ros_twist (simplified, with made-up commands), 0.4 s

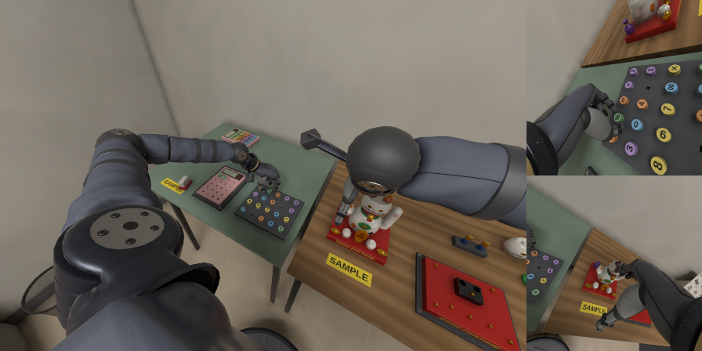R 433 85 270, 0 0 -100, 100 0 0, 96, tips 15 -12 123, 21 106 124, 4 106 125, -13 107 122, -28 104 102. L 509 383 31, 2 -2 -100, -83 56 -3, 12, tips 15 -28 124, 15 -67 126, 7 -44 74, -10 -40 66, -21 -40 59. Base. Camera 111 56 602, 53 49 -69, 67 -74 0

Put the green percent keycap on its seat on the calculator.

right_twist: {linear: {x: 0.000, y: 0.000, z: 0.000}, angular: {x: 0.00, y: 0.00, z: 0.00}}
right_gripper: {position: 0.096}
right_thumb: {thumb_x: 0.000, thumb_y: 0.000, thumb_z: 0.000}
right_index: {index_x: 0.000, index_y: 0.000, index_z: 0.000}
right_middle: {middle_x: 0.000, middle_y: 0.000, middle_z: 0.000}
right_ring: {ring_x: 0.000, ring_y: 0.000, ring_z: 0.000}
right_little: {little_x: 0.000, little_y: 0.000, little_z: 0.000}
left_twist: {linear: {x: 0.001, y: -0.001, z: -0.006}, angular: {x: 0.00, y: 0.00, z: 0.00}}
left_gripper: {position: 0.009}
left_thumb: {thumb_x: 0.000, thumb_y: -0.010, thumb_z: 0.002}
left_index: {index_x: 0.001, index_y: 0.012, index_z: 0.000}
left_middle: {middle_x: 0.000, middle_y: 0.000, middle_z: 0.000}
left_ring: {ring_x: 0.000, ring_y: 0.000, ring_z: 0.000}
left_little: {little_x: 0.000, little_y: 0.000, little_z: 0.000}
cmd_vel: {linear: {x: 0.000, y: 0.000}, angular: {z: 0.000}}
